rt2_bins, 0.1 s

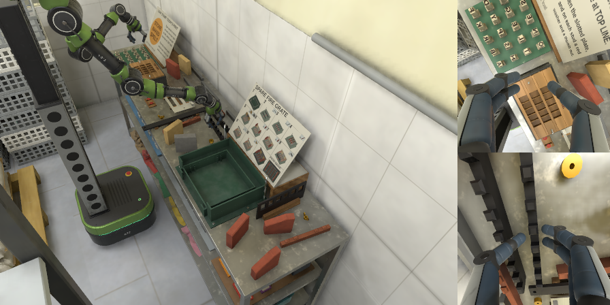R 649 -338 34, 2 0 -100, -100 6 -2, 25, tips 0 -22 146, 12 21 147, -12 21 147. L 483 430 237, 14 25 -96, 87 -49 0, 44, tips 0 31 146, 12 -30 146, -12 -30 146. Base. Camera 33 -1630 1247, 34 62 -71, 88 -47 1

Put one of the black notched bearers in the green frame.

0 128 128 127 128 128 128 213 128 129 128 128 127 128 128 127 128 128 128 128 128 128 128 166 128 128 128 128 128 128 128 128 128 128 128 128
